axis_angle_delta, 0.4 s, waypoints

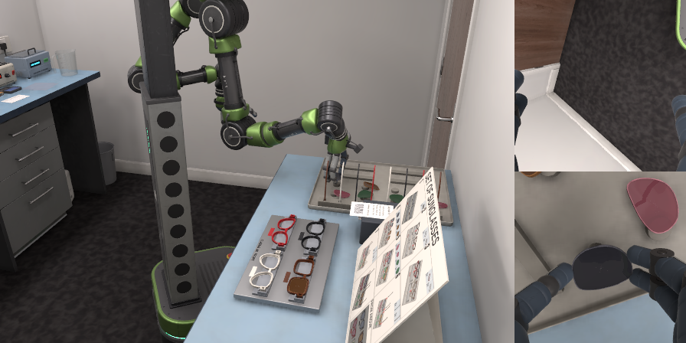R 377 -459 946, 0 0 -100, -80 -60 0, 48, tips 0 -32 145, 12 32 146, -12 33 146. L 235 192 919, 51 -16 -84, -82 20 -53, 126, tips 0 75 145, 12 -74 147, -12 -74 147. Base. Camera -292 -1709 1652, 27 85 -44, 95 -31 -2

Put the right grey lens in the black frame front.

right position: 1.1 -0.5 5.2; rotation: -0.83 -0.27 0.49 21.7; gripper: 3.3; thumb: 0.0 0.5 -0.1; index: 0.0 -0.3 -0.1; middle: 0.0 -0.4 -0.1
left position: 0.0 0.0 0.0
base: 0.0 0.0 0.0
